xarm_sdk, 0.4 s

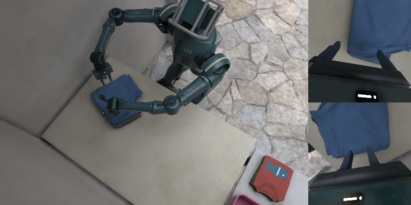R 557 -159 143, 4 20 -98, 100 5 5, 40. L 624 30 132, 7 -29 -95, -100 -7 -6, 110. Base. Camera 650 626 1498, -18 -34 -92, -84 54 -4
right.set_servo_cartesian([556.8, -159.4, 143.1, 176.9, -11.5, 93.2])
right.set_gripper_position(313)
left.set_servo_cartesian([623.7, 29.8, 131.8, -176.6, -17.0, -87.2])
left.set_gripper_position(847)
base.move(0.0, 0.0, 0.0)

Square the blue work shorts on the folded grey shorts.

right.set_servo_cartesian([556.8, -159.4, 143.0, 176.9, -11.5, 93.2])
left.set_servo_cartesian([594.6, 27.9, 134.1, -176.5, -16.9, -87.3])
left.set_gripper_position(512)
base.move(0.0, -0.1, 0.0)
